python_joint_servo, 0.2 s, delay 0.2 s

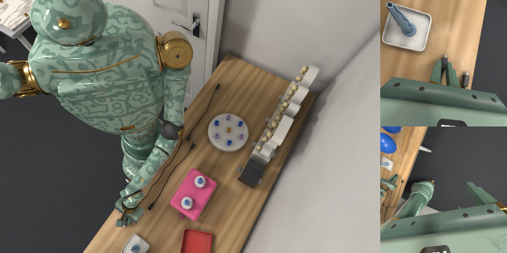R joints -30 142 -1 59 -61 99 131, 470 -544 468, 0 0 -100, 0 -100 0, 110. L joints 31 -7 -48 63 34 -67 19, 479 -94 16, 35 -36 -87, -71 -71 0, 13. Torso joints 421. Base. Camera 582 182 1102, -40 7 -91, 22 98 -2
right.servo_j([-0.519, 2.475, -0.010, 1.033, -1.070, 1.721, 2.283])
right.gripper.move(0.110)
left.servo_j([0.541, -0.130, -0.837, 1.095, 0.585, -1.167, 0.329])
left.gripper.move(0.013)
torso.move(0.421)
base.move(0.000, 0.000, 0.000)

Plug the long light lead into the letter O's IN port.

right.servo_j([-0.518, 2.475, -0.010, 1.034, -1.070, 1.721, 2.284])
left.servo_j([0.524, -0.133, -0.810, 1.132, 0.579, -1.204, 0.328])
left.gripper.move(0.000)
